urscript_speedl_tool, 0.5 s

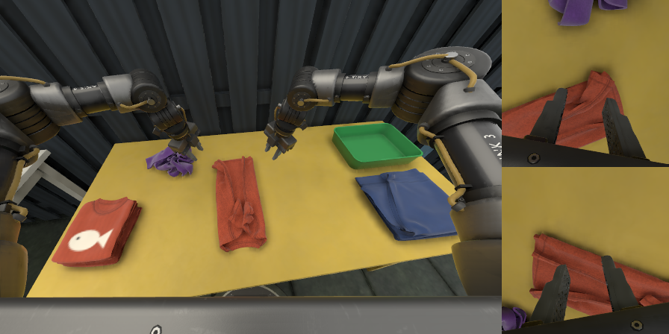R 82 471 473, -20 97 13, 61 23 -76, 36. L -215 472 472, 15 97 20, 38 -25 89, 40. Base. Camera 1419, 0 76 65, 100 0 0

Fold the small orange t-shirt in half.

speedl(in_tool([-0.013, -0.112, 0.090, -0.02, -0.05, 0.53]), a=5) # right
rq_move(172) # right
speedl(in_tool([-0.016, 0.066, 0.080, 0.06, -0.08, -0.54]), a=5) # left
rq_move(163) # left
set_base([0.000, 0.000, 0.000])
